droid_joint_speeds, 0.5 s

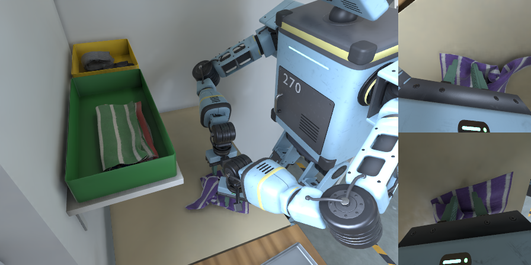R joints 70 20 -95 100 58 -79 -6, 349 -38 799, 0 1 -100, -100 1 0, 34. L joints 80 31 -105 102 69 -67 -51, 367 114 799, -5 -5 -100, 79 -61 -1, 31. Torso joints 502. Base. Camera 669 521 1553, -29 -71 -65, -93 36 1

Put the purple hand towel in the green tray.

[-0.01, -0.03, -0.01, -0.04, -0.02, 0.00, 0.00, 0.69, -0.03, 0.03, 0.00, 0.02, -0.05, 0.01, 0.11, 0.71, -0.001, 0.000, 0.000, 0.000]
